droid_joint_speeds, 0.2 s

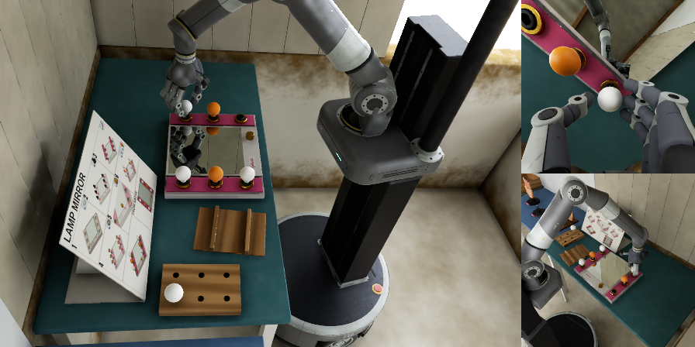R joints 22 40 -22 100 7 51 -94, 500 -354 937, 0 0 -100, 89 45 0, 49, tips 0 -37 176, 30 34 178, 0 35 178, -30 34 178. Torso joints 813. Base. Camera 745 837 1923, -29 -62 -73, -94 31 11

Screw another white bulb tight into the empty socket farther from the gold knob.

[0.41, -0.08, 0.52, -0.02, -0.46, -0.08, -1.79, 0.68, 0.000, 0.000, 0.000, 0.000, 0.000, 0.000, 0.000, 0.000, 0.000, 0.000, 0.000, 0.000, 0.000, 0.000, 0.000, 0.00]
